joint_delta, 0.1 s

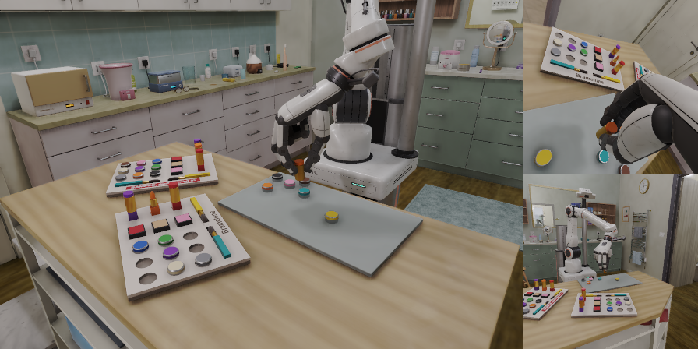R joints -30 -4 119 -63 78 78, 508 108 117, 0 0 -100, 60 -80 0, 10, tips 22 52 175, 34 85 178, 9 83 177, -14 60 80, -31 60 72. Torso joints 423. Base. Camera 1120 524 421, -69 -60 -40, -65 76 -3

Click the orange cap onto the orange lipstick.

R555529451495507469490t502526490i497485494m499487494r500500500l501500500
